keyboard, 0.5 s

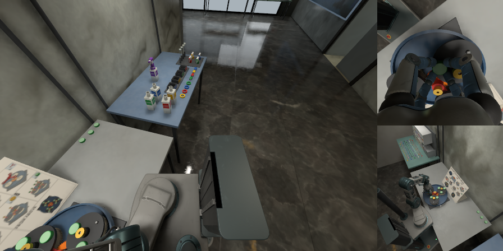R -416 622 -162, 0 100 0, -100 0 1, 30, tips 0 -25 156, 24 0 157, 0 24 157, -25 0 157. Base. Head -90 52. Camera 745, 0 79 62, 100 0 0

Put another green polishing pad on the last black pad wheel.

> f2 z5 thumb 0 -17 6 index 25 2 11 middle 0 23 10 ring -25 2 11
